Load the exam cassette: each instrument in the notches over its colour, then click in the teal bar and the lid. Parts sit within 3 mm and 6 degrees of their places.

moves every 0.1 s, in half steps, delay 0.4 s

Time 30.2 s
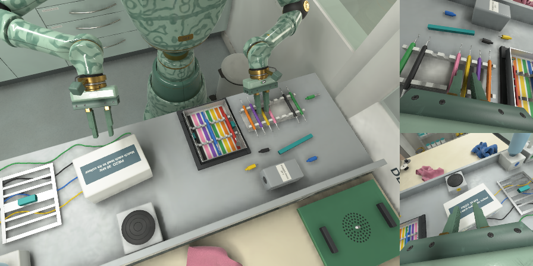C563 R447671331512567427401500484030e375634401 L574712378523574436406500467020e605676470

hold
hold
hold
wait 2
L500484500
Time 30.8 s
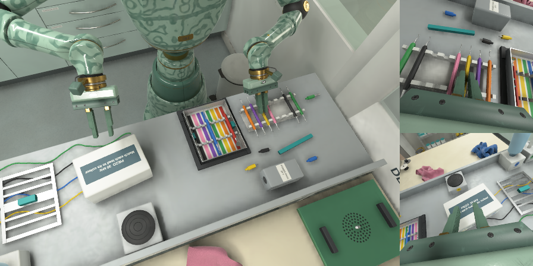C563 R447671331512567427401500484030e375634401 L574712377523574436406500467009e605676470

L494468498
L471458489
L444458478
L421470469e436532442
L409488465
L406500463
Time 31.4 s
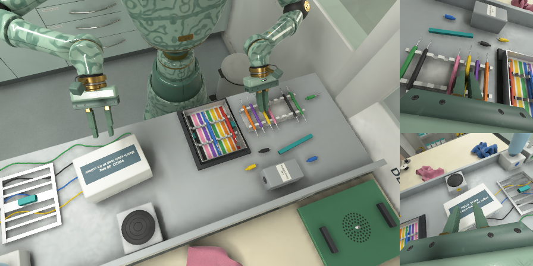C563 R447671331512567427401500484030e375634401 L573708377523574436406500467009e605675469

L407508464
L412514467
L421518472
L443516480
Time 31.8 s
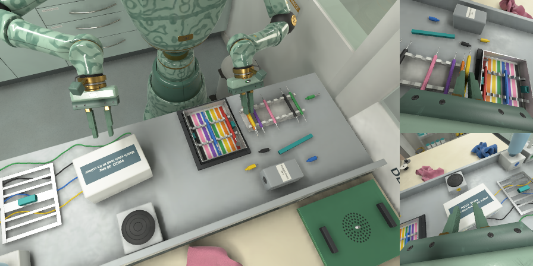C563 R447671331512567427401500484030e375634401 L556703370523574437406501467009e593681458

L464512488
L485506494
hold
hold
